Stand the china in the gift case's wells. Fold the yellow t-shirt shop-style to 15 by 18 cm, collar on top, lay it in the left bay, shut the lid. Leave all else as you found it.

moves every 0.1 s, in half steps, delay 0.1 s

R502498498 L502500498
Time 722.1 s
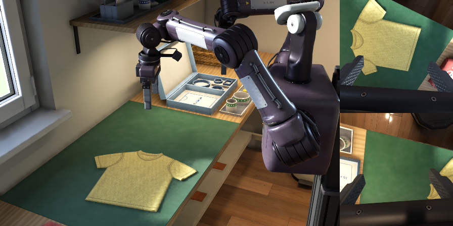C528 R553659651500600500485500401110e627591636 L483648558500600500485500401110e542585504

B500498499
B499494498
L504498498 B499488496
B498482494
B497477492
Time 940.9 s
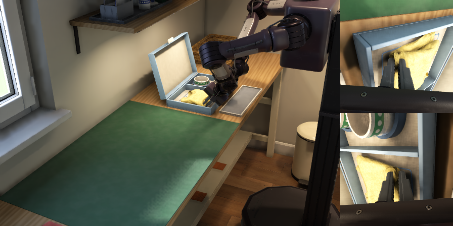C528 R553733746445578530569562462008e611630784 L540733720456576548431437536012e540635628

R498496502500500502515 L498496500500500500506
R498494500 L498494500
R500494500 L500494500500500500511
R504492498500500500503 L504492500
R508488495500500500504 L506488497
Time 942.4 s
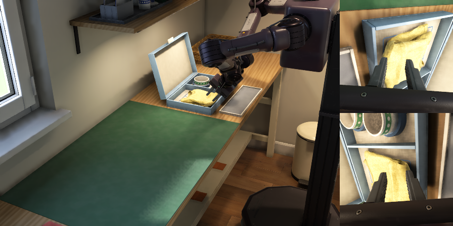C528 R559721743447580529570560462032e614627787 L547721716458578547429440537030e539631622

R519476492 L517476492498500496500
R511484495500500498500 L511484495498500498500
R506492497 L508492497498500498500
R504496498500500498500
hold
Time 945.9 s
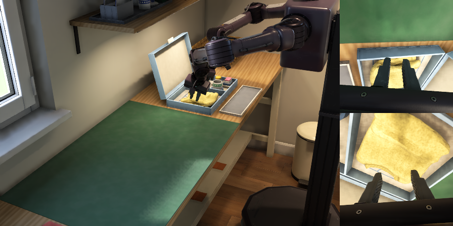C528 R534717736468593516504518402049e606634778 L524715699491589544411473537019e544623601

R465516492486530502500 L466508504503504488500
R465518492486530502500 L466508502501504488500
R465516492484530502500e480510466 L464508502501502488500
R467516494486530502500 L466506504503502488500
R469512495488526501500 L472506503503502490500
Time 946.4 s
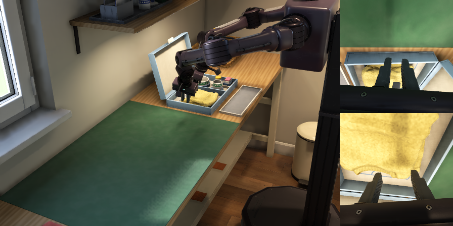C528 R524722734472595511475503403049e602638770 L513718700503589546409483539016e542624606

R477512495490522501500 L476504503501502492497
R485506496492516501500 L484502502499502494500
R494502499494508501500 L492500501
R498500500 L498498500500500500500
hold
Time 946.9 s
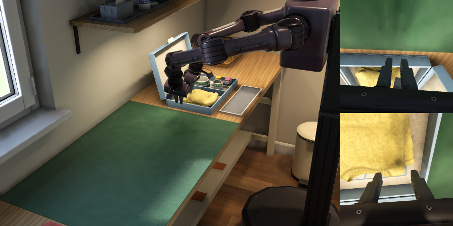C528 R517725733473596507458495409049e599640764 L507719700511588546409490541013e540625612

hold
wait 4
R504496502
R504496504
hold
hold
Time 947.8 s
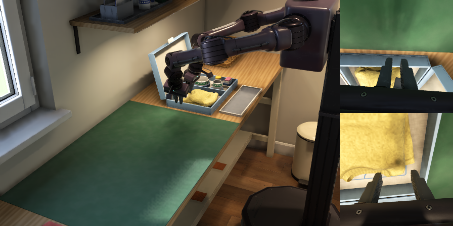C528 R517725733473596507458495409049e599640764 L507719700511588547409490541013e540625612

hold
R502502500502502500500
R500504498502502500496
R498508498502500500500
R496514498504500498493
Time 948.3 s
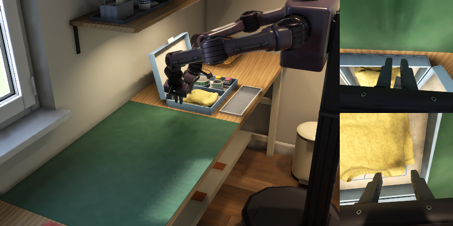C528 R516726733473596508457496410049e599641762 L507719700511588547409490541013e540625612

R494518499504500498500
R492518499504500500500
R494518501504502500500
R496516500502500500497
R498514502
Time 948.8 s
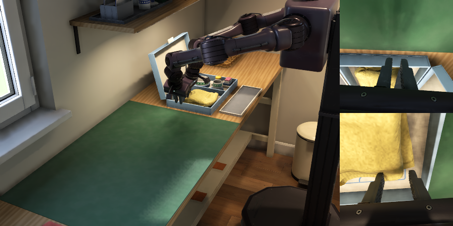C528 R514732732475596512457500410039e596642755 L507719700511588547409490541013e540625612

R500512504500500500500
R502512502
R502510502
hold
R502500502500500500497
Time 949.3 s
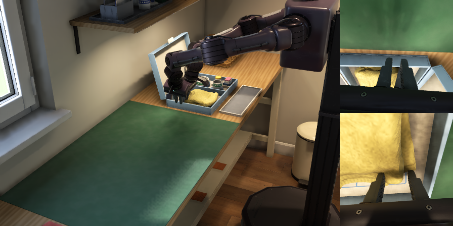C528 R513735733475596512457500410039e596643752 L507719700511588547409490541013e540625612

R504500500500500500496
R504500500500500500509
hold
hold
hold
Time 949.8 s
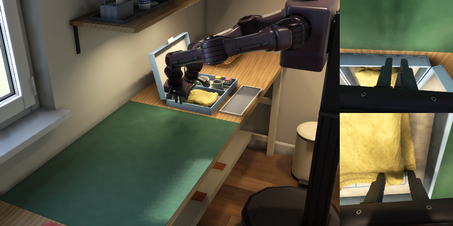C528 R513735733476596512457500410038e595644752 L507719700511588547409490541013e540625612

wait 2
R506498503500500502494
R506498503500500502490
R506500503500500500490
R506498503500500500490
R506498503
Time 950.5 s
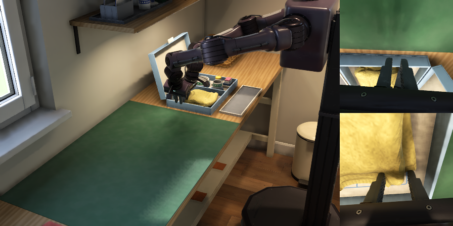C528 R513736733475596512457500410038e596644753 L507719700511588547409490541013e540625612

R506498503500500500490
R506498503500500500490
R506498503500500500490
hold
R506500503
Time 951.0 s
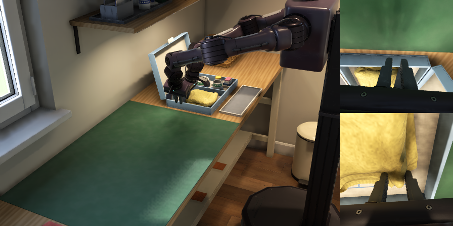C528 R514736734475596512457500410028e596644754 L507719700511588547409490541013e540625612

R507500505
hold
R504498504500500500490
R504498502500500500491
R504498500500500500494
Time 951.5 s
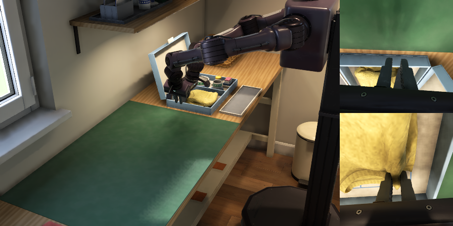C528 R514736735475596512457501410012e597644755 L507719700511588547409490541013e540625612

hold
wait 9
R504498502
R504498504
R507498505
R507500507
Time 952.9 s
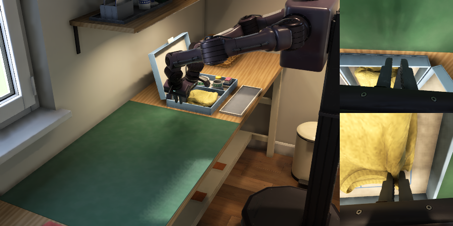C528 R514736735476596512457501410007e597644755 L507719700511588547409490541013e540625612

R509500509
R509498509
R509498511
R509498511
R509500509
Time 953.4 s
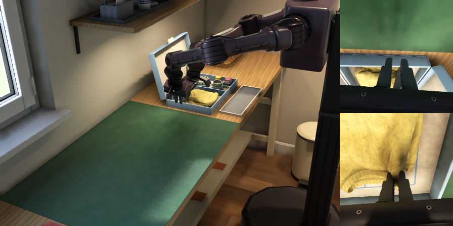C528 R516736737476596512457501410007e598644757 L507719700511588547409490541013e540625612

R509500509
R509498509
R509498507
R507500505
hold
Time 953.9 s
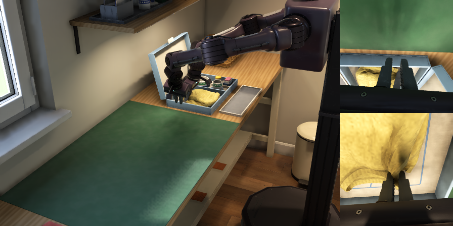C528 R517736739475596512457501410007e599644760 L507719700511588547409490541013e540625612

hold
R504498502
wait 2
R504498502
R504496502
R504492500
R504488500
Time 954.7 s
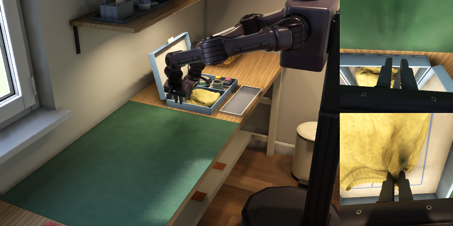C528 R517735739476596512457501410007e599644760 L507719700511588547409490541013e540625612

R504484500
R504482500e498490502
R506482497e496488502
R506482497e498492500
R506480497e498492498
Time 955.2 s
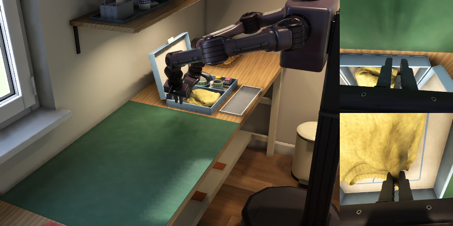C528 R518732739475596512457500410007e599642762 L507719700511588547409490541013e540625612

R506480497e496490498
R504482496
R504486498
R504490498
R504492500
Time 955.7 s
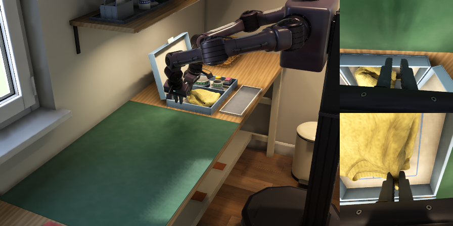C528 R518727738476596512457501410007e599640763 L507719700511588547409490541013e540625612

hold
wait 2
R504498500
hold
hold
R504502502
